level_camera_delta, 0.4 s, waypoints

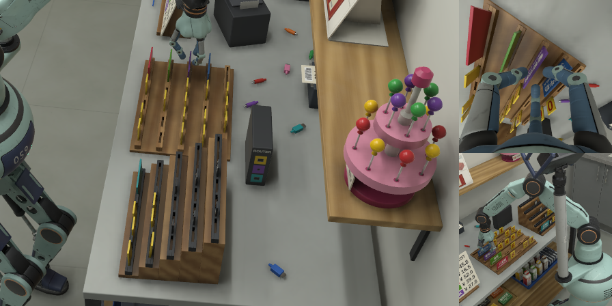R 27 1222 1488, 1 100 1, 100 -1 -2, 30, tips 0 -23 146, 20 11 146, -20 12 146. Base. Camera 2132, 8 73 68, 99 -11 0

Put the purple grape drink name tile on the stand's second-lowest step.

R500511499500498501492t500504500i496498500m503498500 B499500500
